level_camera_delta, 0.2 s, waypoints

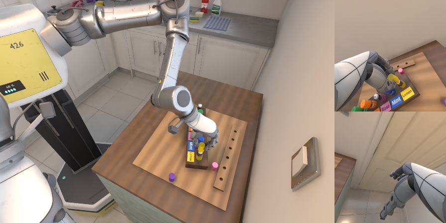R -189 373 80, 0 100 0, 64 0 -77, 104, tips 9 -10 133, 25 112 135, 7 113 135, -11 113 131. L 131 562 353, 1 100 0, -98 1 17, 15, tips 16 -33 134, 26 -65 135, 6 -65 136, -11 -47 60. Base. Camera 699, 0 73 68, 100 0 0

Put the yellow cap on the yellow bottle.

R500500500500500500500 L502509500501500502485t501484495i498508498m500510496r500500500 B500500500
